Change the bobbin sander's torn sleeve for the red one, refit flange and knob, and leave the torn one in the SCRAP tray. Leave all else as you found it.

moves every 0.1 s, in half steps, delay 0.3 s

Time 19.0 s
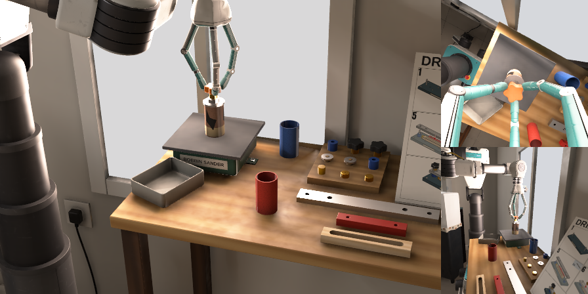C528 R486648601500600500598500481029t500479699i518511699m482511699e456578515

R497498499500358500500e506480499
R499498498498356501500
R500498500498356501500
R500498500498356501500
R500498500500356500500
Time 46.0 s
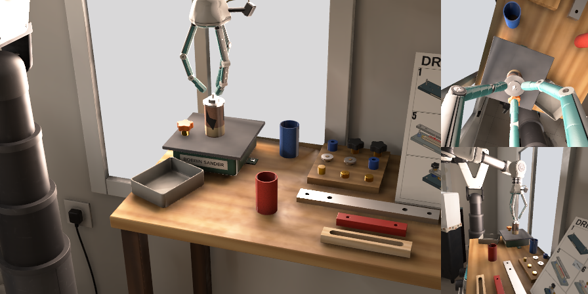C528 R486649601500600500450500413029t500478700i518510700m482511700e460558515

R498520501t500505500m504497500
Rt500505500i495497500m504497500
Rt500504499i495497498m505497498
Rt500509496i488493495m512493495
Rt500514494i481489492m519489492
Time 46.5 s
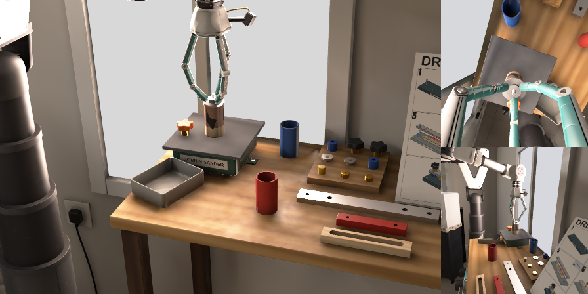C528 R486654601500600500450500413022t500482700i515509700m484509700e460560515

Rt500515494i481489492m520489492
Ri481490493
Rt500514496i481491493m519489493
hold
R496498502
R496488502
R498474501
R499464503
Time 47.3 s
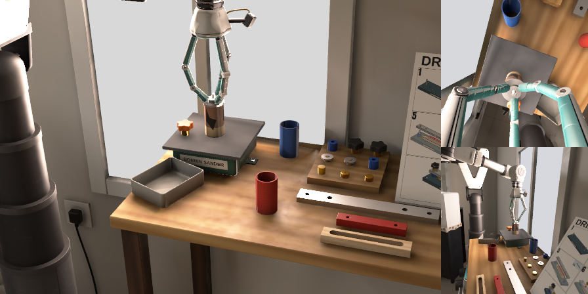C528 R486654601500600500450500413019t500484699i513507699m486508699e460561515

R498456501
R498454501
R505454488
R518460469
R528476448e494482461
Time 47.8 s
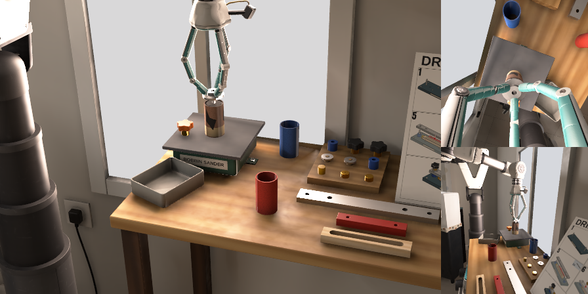C528 R486648601500600500450500413019t500484699i513508699m485509699e460557514

R536500433e492494451
R536536436e490510456
R528574448
R518602469
R508620485t500513496i481491493m520488492
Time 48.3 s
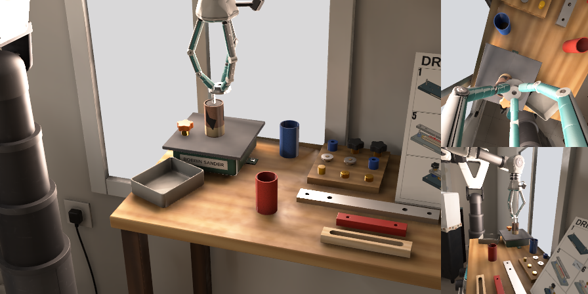C528 R491645591500600500450500414019t500485699i513508699m485509699e459555507

R502614495
R498594501
R497568504
R497544504
R499524503
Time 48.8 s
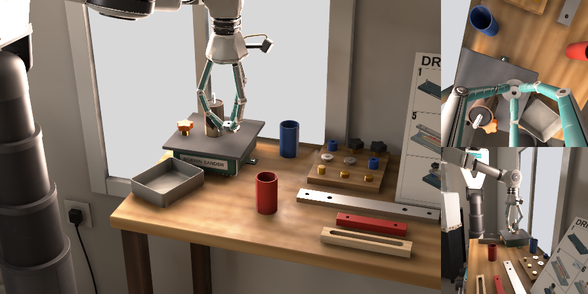C528 R494667586500600500450500414019t500484699i513508699m485508699e457567507

hold
Rt500506498i490496497m510494496
Rt500501500i499500500m500500501
Rt500499500i501500500m499500500
Rt500499500i501501500m499501500
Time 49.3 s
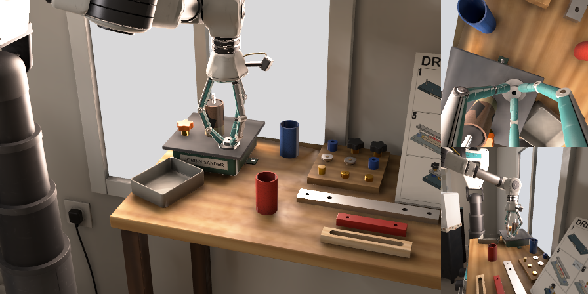C528 R494673587500600500450500413019t500484699i513508699m485508699e457571508

Rt500498500i502501500m498501500
Rm498501500
Ri502501500m498501500
Rm498501500
R498498501
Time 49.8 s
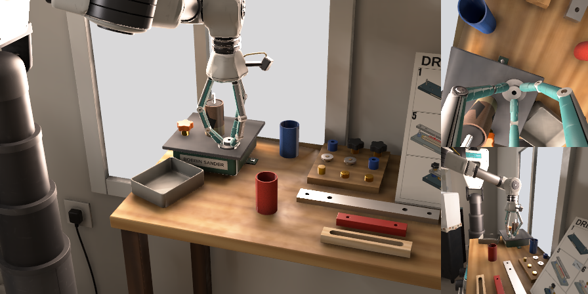C528 R494673587500600500450500413025t500481699i515510699m482510699e457571508

R498492501
R498486501t500498500i503501500m497502501
R498474501505504496500t500491500i508504500m493504500
R498466501509506491500t500486500i513507500m489507500
R497454499514512484500t500485500i513507500m489507500
R494444496518514482500i509505500
R492432497523516478500
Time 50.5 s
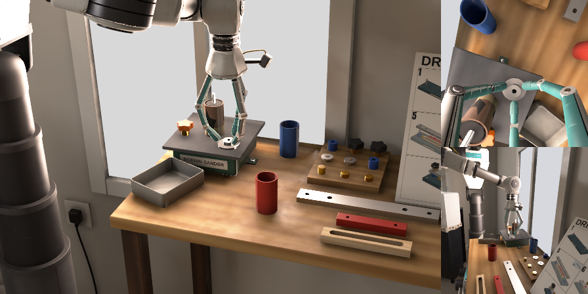C528 R494670587502600502449503414044t500472699i524514699m474514699e456569505

R492424497524518477500
R491424500527520473500
R488428503527522473500
R480438510528522471500
R474448519530522470500
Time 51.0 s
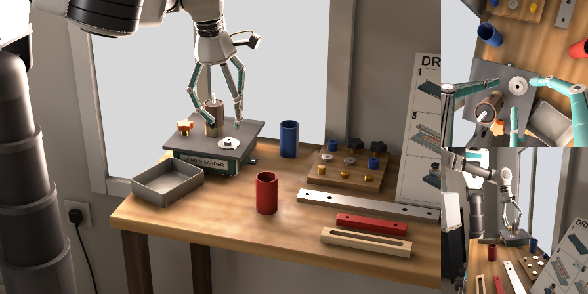C528 R494656587518597516441524423062t500463699i533519699m468519700e452566490

R465464528530522470500
R460476537531522472500
R457488543529522473500
R456496546527520473500
R464504544525520474500
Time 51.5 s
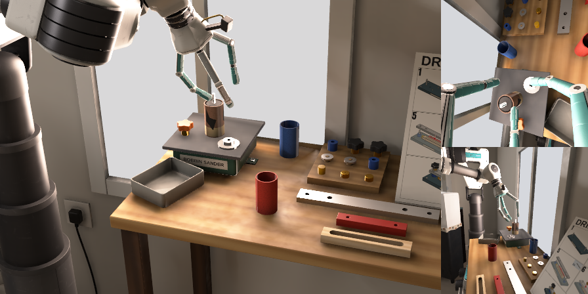C528 R490646591541586530438550440062t500463699i533519699m468519700e445575480

R475508539524518475500
R485512529521516479500
R493512521518514482500
R497510512512510488500
hold
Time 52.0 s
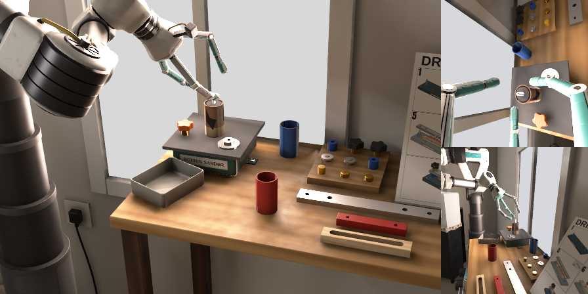C528 R485646599559572538441570459062t500463699i533519699m468519700e437594482

hold
hold
hold
hold
hold
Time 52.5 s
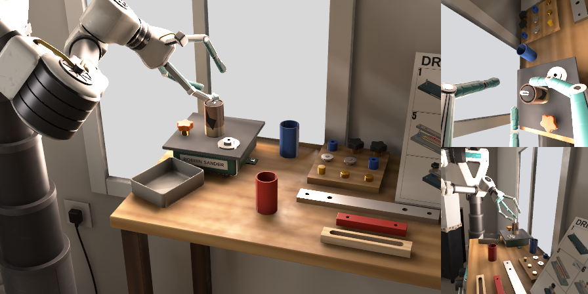C528 R485647600564566539443575466062t500463699i533519699m468519700e434600483

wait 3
R502508504
R504518503500498500500
R504528505
R505534506
R505536506
R506536508t500502500i498499500m502498500
R507530505t500508500i493496500m507496500
R505522506t500511500i490494500m510494500
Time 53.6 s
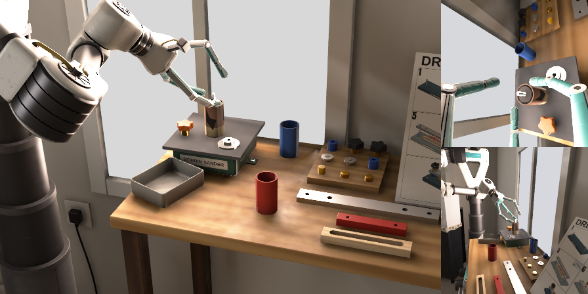C528 R486651601564566539444575465062t500463699i533519699m468519700e432602483

R502512504t500502500i497498500m504498499
Rt500504499i493496498m508496498
R499502503t500507498i488494497m513494496
Rt500509498i487494497m514493497
hold
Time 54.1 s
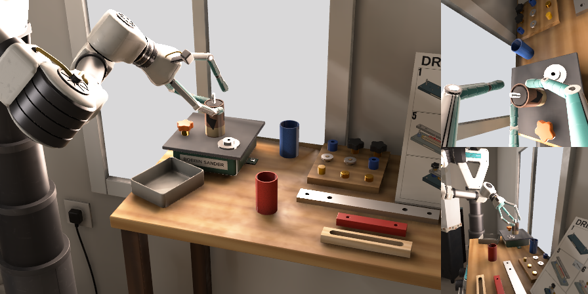C528 R487656601564566539444575465047t500470699i527514699m474514699e432604484

Ri488496497
Rm513496497
hold
R502494504
R502488504
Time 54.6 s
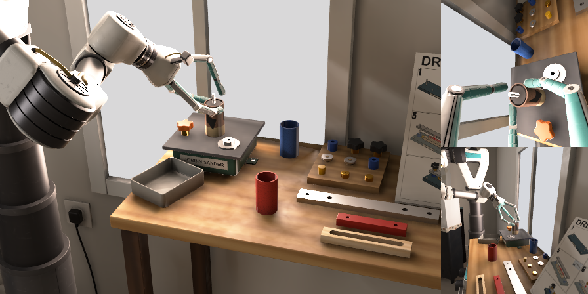C528 R487657601564566539444575465037t500479697i525511699m475511699e431604484

R502478504
R501470502
R501458502
R501444502
R502432504
R500426504
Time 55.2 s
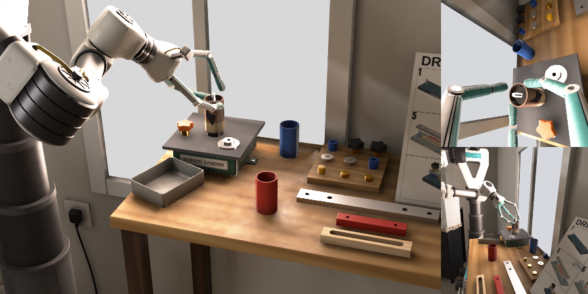C528 R487653601564566539444575465037t500479697i525511698m475510699e433602483

R500424504
R497424504
R495426498
R489430492500498500500
R479444475
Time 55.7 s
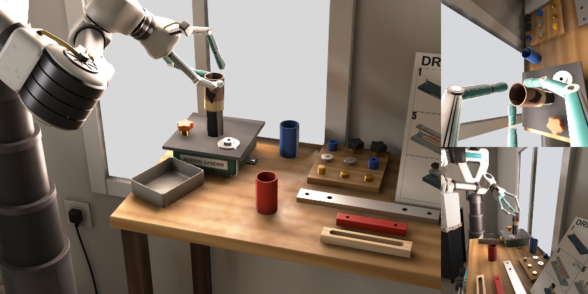C528 R487639601564566539444575465037t500479697i525511698m475509699e438595483

R462460454
R445484433500498500500
R436508418500496500500
R430532412
R427552409500496500500
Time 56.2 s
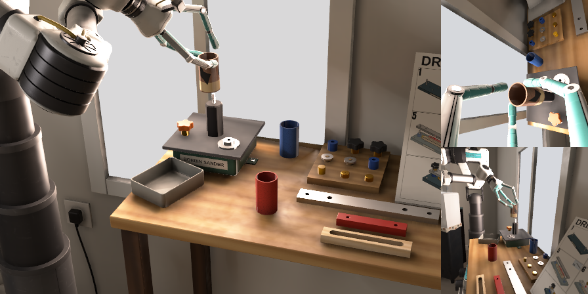C528 R482628595563566540444575465037t500479697i525510698m475509699e437588476

R429570414500496500500
R435586422
R446596435500496500500
R458598451500496500500
R471584468
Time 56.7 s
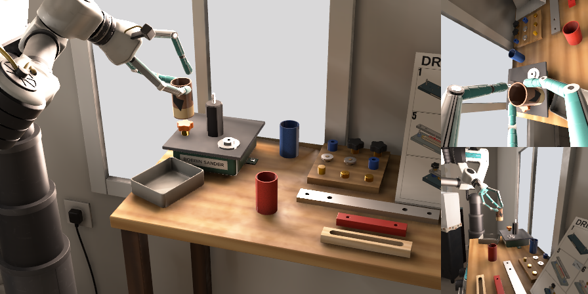C528 R469639576563566542445575464037t500479697i525510698m475509699e415592457

R481566480498496501500
R490542489
hold
R498508501
hold
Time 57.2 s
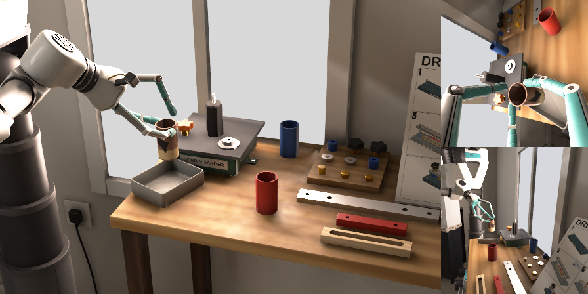C528 R463655569561566543446575462037t500479697i525510698m475509699e400596451

hold
hold
R497512499
R498526496
R497548495
R497560495
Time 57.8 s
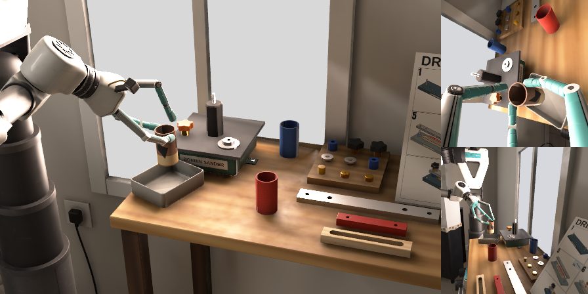C528 R462656569561566543446575462037t500479697i525510698m475509699e400597451

R496564497
R498556501
R499542503
R499528503m512498497
Rt500495501i494501499m506501499
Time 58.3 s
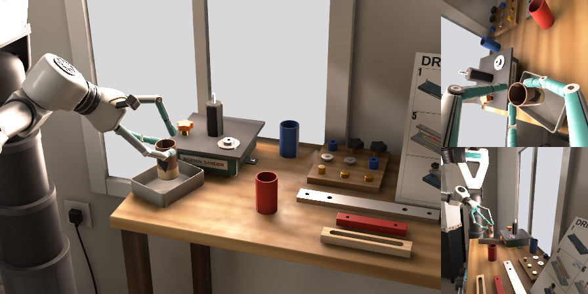C528 R462667567561566543446575462037t500479697i525510698m475509699e396601451

Rt500485502i504506500m496507500
Rt500480502i511510501m489512501
Rt500484501i512511501m488511501
R499500503i508506501
Rm497502500
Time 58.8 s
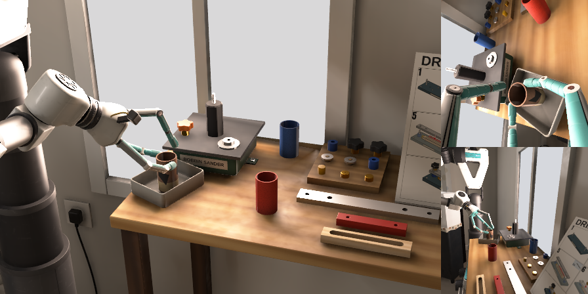C528 R462671567561566543446575462049t500469699i528514698m473513699e395602452

hold
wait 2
R499484503
R499470503500502500500t500502501i498498500m502498500
R503452501499506498500t500505501i496497500m504497500
R513442498499512498500t500505500i496497500
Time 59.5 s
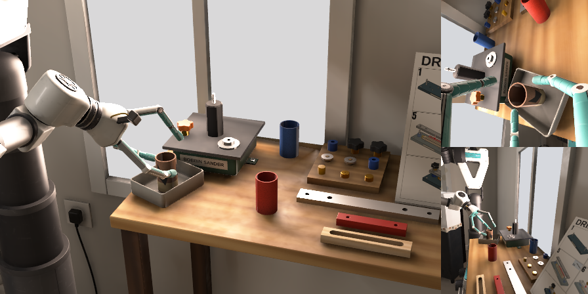C528 R462672567561566543446575462073t500457699i538522700m463522700e395602452

R535444490501516497500t500505499i494497499m506497499
R558456478501522497500t500501500i498500500m501500500
R588474466501524497500
R608486456501528497500t500499500
R622494449499528498500i501500500
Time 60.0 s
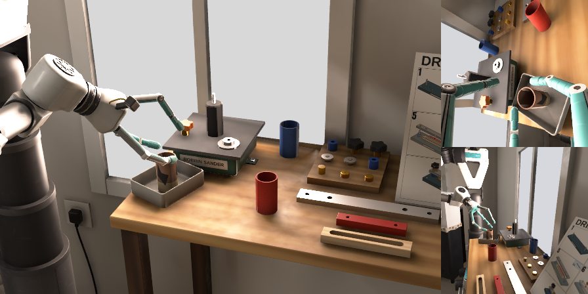C528 R465662566564565540444576466060t500463699i532518699m468518699e398600452

R626498448501530497500
R628498447501530497500
R626500448501530497500
R617506456499528498500
R601516464499526498500
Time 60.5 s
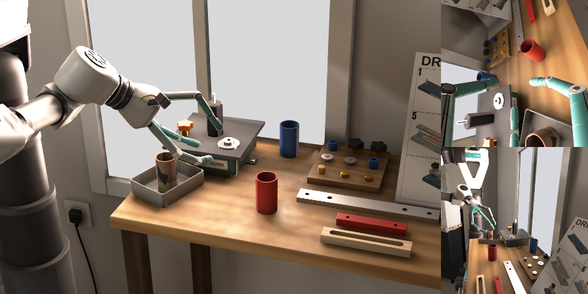C528 R489660556572564527440577477063t500462699i533519700m467519700e405598454

R574524479499522498500
R547526491501518497500
R521520498499512498500
hold
R503500501499504498500
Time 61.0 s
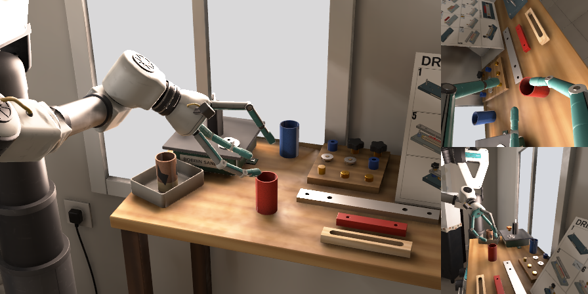C528 R510663547576564514437577489063t500462699i533519700m467519700e412601461

hold
hold
hold
R496502502
R494506501
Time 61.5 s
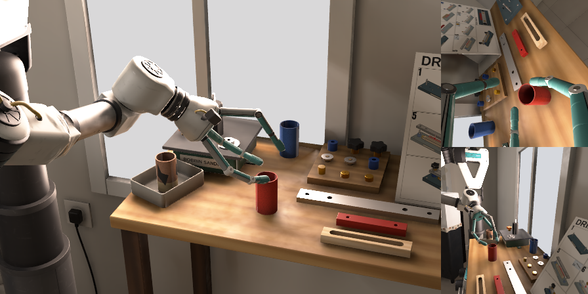C528 R512665546577563510438578492063t500462699i533519700m467519700e413602462

R495510498
R497514499
R503520501
R506524504t500502500i497498500m503498500
R508526503t500508500i493496500m507496500
R508522503t500512500i490494500m510494500
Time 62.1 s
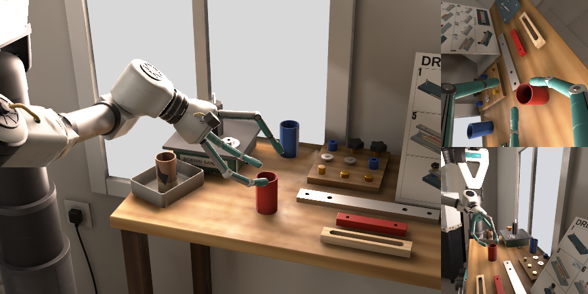C528 R512667546577563510438578492063t500462699i533519700m467519700e412603462

R505514502t500503500i495497499m505497499
Rt500506498i490495497m510495497
Rt500508497i486494496m514493496
hold
Ri487495497
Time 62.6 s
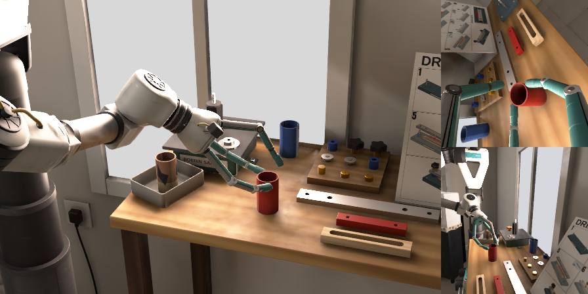C528 R513671546577563510438578492045t500471699i526513699m474513699e412605464

Rt500501500m513497497
Ri487497497
hold
R499492503
R499480503
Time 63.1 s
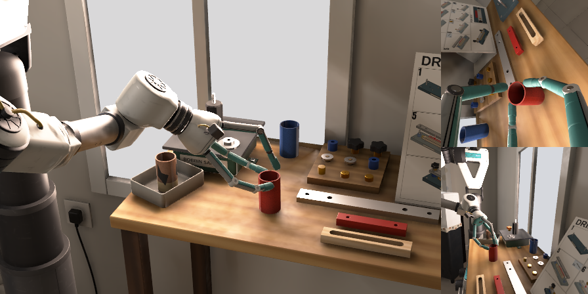C528 R513672546577563510438578492036t500480696i525509699m475509699e412605464

R498464505
R495446509
R489432523500498500500
R480418545500494500500
R468410567500490500500
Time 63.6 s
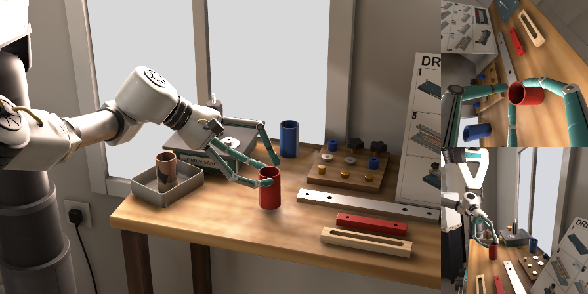C528 R513667546577563510438578492036t500480697i525509699m475509699e412603463

R462406581498486501500
R458406587498484501500
R457406590498480501500
R456408593500480500500
R453412596500478500500
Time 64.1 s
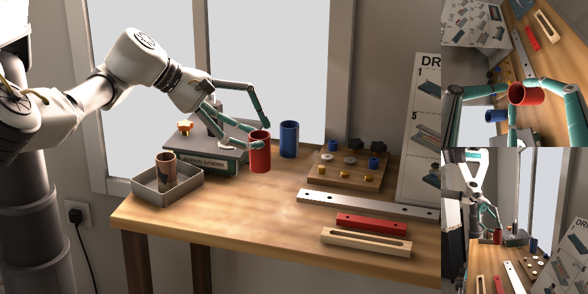C528 R507650558576563515438578487036t500480697i525509699m475509699e419599464

R452424601500478500500
R450436607500476500500
R448456608500476500500
R448476608500478500500
R452494599500478500500
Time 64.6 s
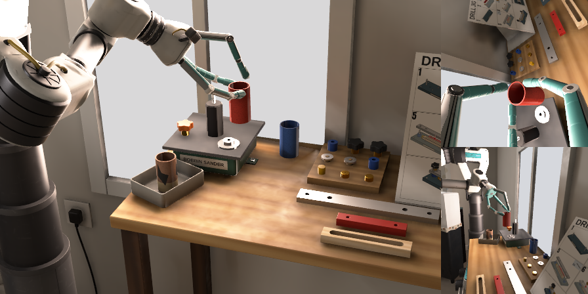C528 R498633578573563527441578478036t500480697i525509699m475509699e429594471

R461502584500480500500
R471504563500482500500
R478504546500484500500
R484504530501488502500
R491502518
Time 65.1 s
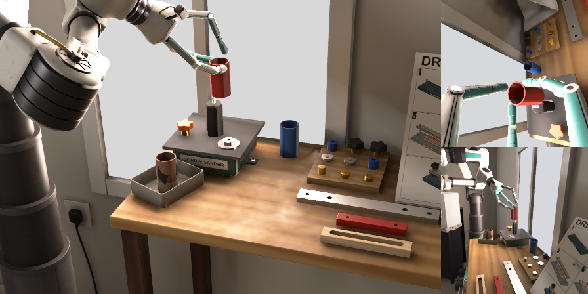C528 R488631597568563537445578470036t500480697i525509699m475509699e436595481

hold
hold
hold
R496510502
R495522498
R495532498
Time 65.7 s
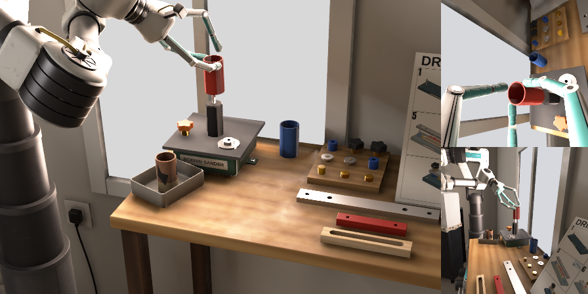C528 R486632601566563541446577467036t500480697i525509699m475509699e437595482

R496532500
R498528501
R499524503
R499524503
R499526503
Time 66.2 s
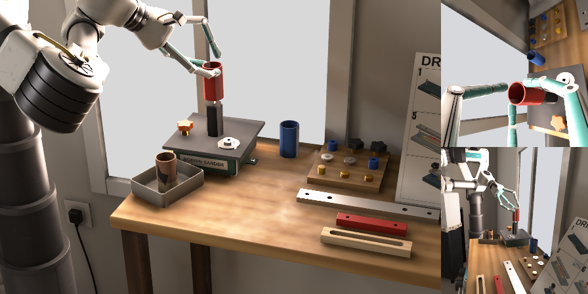C528 R486636601566563541446578467036t500480697i525509699m475509699e435598481

R499538503
R499550503
R498558505
R500562504
R500558504
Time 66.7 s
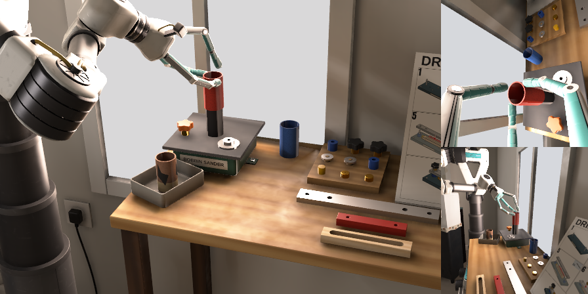C528 R486643601566563541446577467036t500480697i525509699m475509699e432601481

R499554503
R499540503
R499528503
R499516503
hold
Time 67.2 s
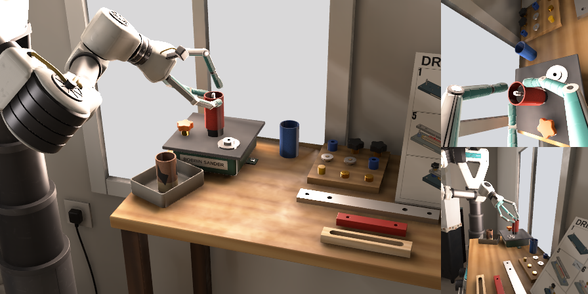C528 R486654601566563541446577467036t500480697i525509699m475509699e429606482

hold
hold
Rt500498501i489499498m511499498
Rt500490502i498505500m501504500
Rt500481503i508510501m491510501
Rt500481502i512512501m488512501
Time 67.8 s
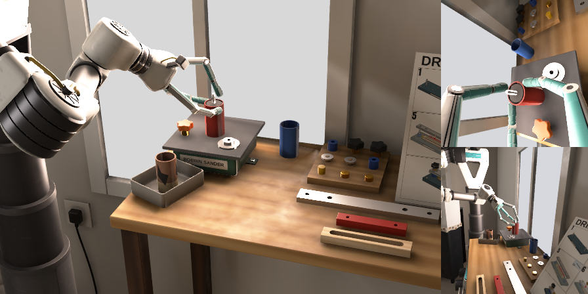C528 R486657601566563541446577467036t500480697i525509698m475509698e428607482

Ri512509501m489510501
Ri506504500m495504500
Ri501501500
hold
R499496503
